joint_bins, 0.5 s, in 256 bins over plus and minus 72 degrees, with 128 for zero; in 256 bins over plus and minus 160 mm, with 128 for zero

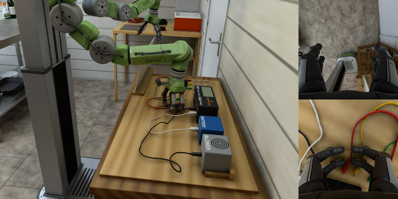R joints -10 4 30 61 134 126 29, 498 -128 14, -9 -5 -99, -45 90 0, 14, tips 18 -15 131, 18 15 131, -18 15 131, -18 -15 131. L joints 57 -4 68 46 117 136 -127, 298 612 168, -14 13 -98, 95 -25 -17, 126, tips 18 74 147, 18 -74 147, -18 -74 147, -18 74 147. Torso joints 829. Base. Camera 518 -1112 535, -11 89 -44, 99 13 3

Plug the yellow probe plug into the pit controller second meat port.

128 129 127 128 129 127 129 20 128 131 128 128 125 128 128 125 128 128 131 128 128 128 128 128 128 128 128 255 128 128 128 128 128 128 128 128 128 128 128 128 128 128 128 128
